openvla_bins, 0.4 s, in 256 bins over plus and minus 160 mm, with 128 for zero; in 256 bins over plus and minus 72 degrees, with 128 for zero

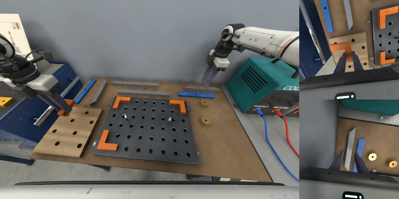R 339 -107 607, 1 64 77, -9 77 -63, 45. L -362 41 424, 0 65 76, 99 10 -9, 24. Base. Head 0 50. Camera 1317, 0 -64 -77

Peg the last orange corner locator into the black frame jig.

128 128 128 128 128 128 89 193 132 102 128 143 146 0 128 128 128 128 128
